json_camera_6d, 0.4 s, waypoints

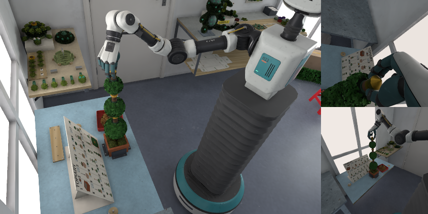R -208 -147 999, -11 70 71, -20 68 -70, 18, tips 15 30 124, 24 64 126, 6 64 125, -10 40 65, -21 39 59. Base. Camera 1197, 11 -69 -71
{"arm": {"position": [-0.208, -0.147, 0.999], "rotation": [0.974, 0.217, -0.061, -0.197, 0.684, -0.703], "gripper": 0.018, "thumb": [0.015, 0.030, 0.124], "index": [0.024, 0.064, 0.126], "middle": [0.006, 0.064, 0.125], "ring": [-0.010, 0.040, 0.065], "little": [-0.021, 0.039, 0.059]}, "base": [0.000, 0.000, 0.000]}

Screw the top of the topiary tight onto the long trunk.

{"arm": {"position": [-0.208, -0.148, 0.999], "rotation": [0.595, 0.621, -0.510, -0.796, 0.367, -0.482], "gripper": 0.002, "thumb": [0.018, 0.055, 0.114], "index": [0.022, 0.050, 0.120], "middle": [0.006, 0.052, 0.120], "ring": [-0.010, 0.040, 0.061], "little": [-0.021, 0.040, 0.055]}, "base": [0.000, 0.000, 0.000]}
